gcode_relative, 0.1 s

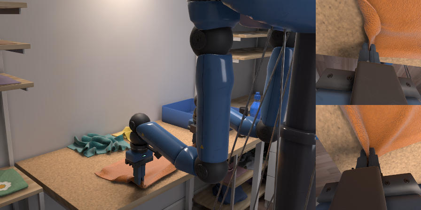R 432 -192 41, 9 0 -100, 100 0 9, 8. L 376 214 33, 3 0 -100, 0 -100 0, 5. Base. Camera -452 937 615, 69 -68 -26, -70 -71 1

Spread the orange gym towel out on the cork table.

T1 G91 G1 X-0.8 Y0.8 Z-1.2 A0.0 B0.6 C0.0 S5.3
T2 G91 G1 X-1.1 Y0.0 Z-2.8 A0.0 B0.0 C0.0 S0.0
